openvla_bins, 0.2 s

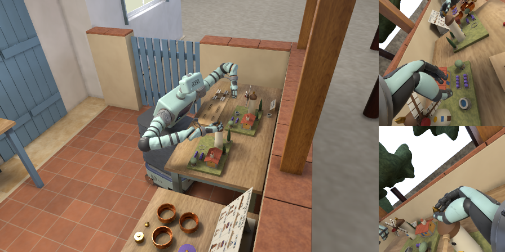R 188 -17 1687, 54 -45 71, 84 26 -47, 8, tips 13 30 104, 20 50 105, 6 50 104. L 328 -223 1975, 4 79 61, -18 -59 79, 23, tips 13 -21 104, 20 -57 106, 5 -57 105. Base. Camera 1231, -4 -80 -60

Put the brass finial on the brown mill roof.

128 129 129 127 128 128 0 128 128 128 128 128 128 128 128 128 128 128 128 128 128 128 75 128 128 128 128 128 128 128 128 128 128 128 128
